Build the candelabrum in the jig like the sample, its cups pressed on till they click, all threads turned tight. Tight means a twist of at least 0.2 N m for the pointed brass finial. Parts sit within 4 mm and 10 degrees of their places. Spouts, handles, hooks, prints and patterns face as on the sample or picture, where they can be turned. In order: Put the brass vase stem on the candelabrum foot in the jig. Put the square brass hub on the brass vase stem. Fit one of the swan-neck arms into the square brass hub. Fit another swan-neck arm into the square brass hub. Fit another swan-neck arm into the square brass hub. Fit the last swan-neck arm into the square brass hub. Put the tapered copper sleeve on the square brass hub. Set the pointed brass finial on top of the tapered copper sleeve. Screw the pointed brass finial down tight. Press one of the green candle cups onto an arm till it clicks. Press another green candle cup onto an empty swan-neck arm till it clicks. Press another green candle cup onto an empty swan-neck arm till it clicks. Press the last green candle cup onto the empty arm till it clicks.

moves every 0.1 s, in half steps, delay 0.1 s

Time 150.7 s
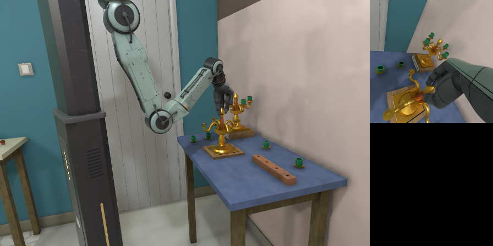C514 R545560540499600503558499582022t520532649i530573650m508574650r487552567e470555483

R501506501
hold
R503504500
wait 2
R499502499496500498500
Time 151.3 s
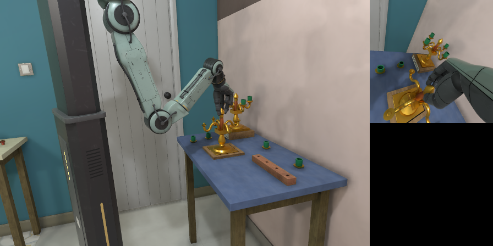C514 R545560540499600503558498582022t520532649i530573650m508573650r487552567e469555482

R496500496493504498500
R496500496494516500500
R496500496497534500500
R496500496500554500500
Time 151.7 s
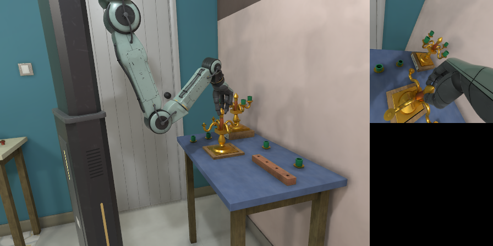C514 R544560540500600499565500576022t520532648i531573651m508574650r487552567e467555483

R496500496500568500500
R496500496499574501500
R496500498499574501500
R496500498499560501500
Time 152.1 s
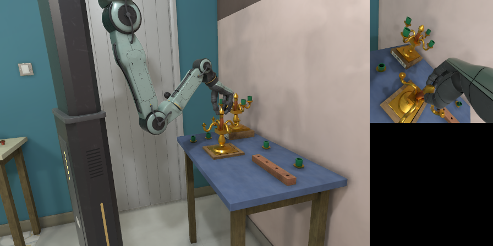C514 R544560540499600500594500535022t519533648i531574651m508574650r487552567e463556485

R496500498499544501500
R496500498499524501500
hold
hold
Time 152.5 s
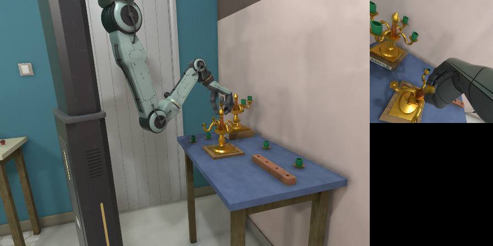C514 R545560540500600500600500509022t519533648i531574651m508575650r487552567e463555488

R496502498t502515496i498489496m500493497
Rt501505499i499496499m500498499
Rt500499500i500501500m500501500
R496504498
R496504498t500499500
Rt500499500i499500500m500501500
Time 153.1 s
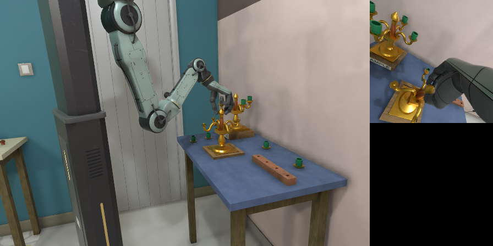C514 R544560540500600500600500509026t519531649i531576651m508577650r487552567e463555488

Rt500497500i500502500m500502500
Rt500494500i499507499m500508499r500499503
Rt500492500i500513498m500512499r500499506
Rt500490500i500516498m500513499r500499506
Rt500494500i500509500m500507500r500499507
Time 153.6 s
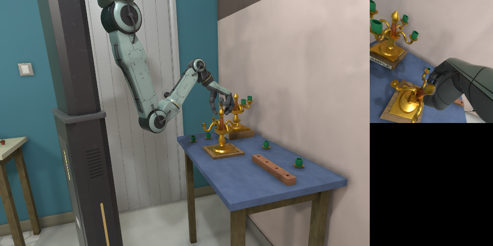C514 R544561540499600500600501509039t519526649i530583650m508585649r487551570e463555487

Rt500498500i500502500r500499505
Ri500498501m500499501r500498505
Rt501501500
hold
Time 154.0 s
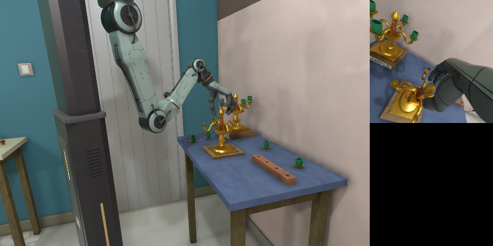C514 R544561539499600500600501509052t519520649i530592650m508591650r487549578e463555487

hold
R520496501500500497500
R534494504
R528498512
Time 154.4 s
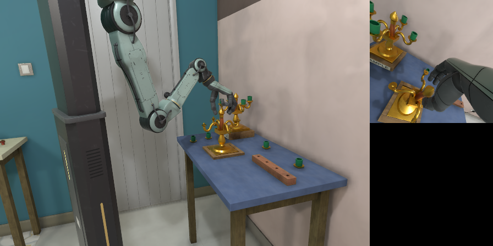C514 R548560540500600500600500509052t519520649i530591650m508591650r487548579e466555489

R515500522500498500500t500502500
R515500525t501507500
R522500521500496497500t501509500
R528500512t501511500
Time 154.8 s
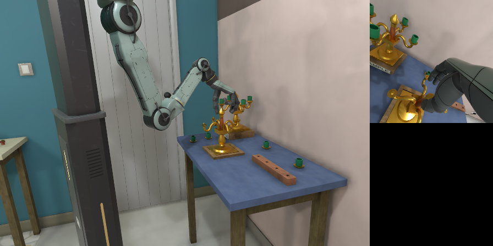C514 R551560545500600500599500511057t521515649i530591650m508591650r487548579e469553492

R531502504500496500500t499512500
R530502494t497510499
R525500485501496499500t495506499
R518500478
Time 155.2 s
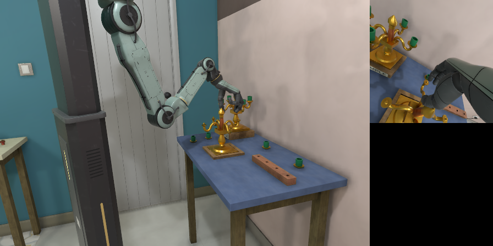C514 R557560544500600500599500513044t521527649i530591650m508591650r487548579e472552493

R511502476500496500500t496500500
R502500476t497498500
R495500477500496500500t500495500
R487500480t502494500
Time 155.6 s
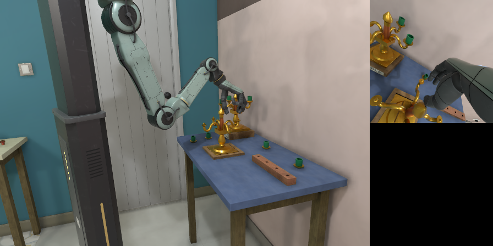C514 R558560540500600500599500515044t517527648i530591650m508591650r487548579e472553491

R479500484500496500500
R474502489t502492501
R469502496500498500500t502491501
R469502507500496500500t503491501
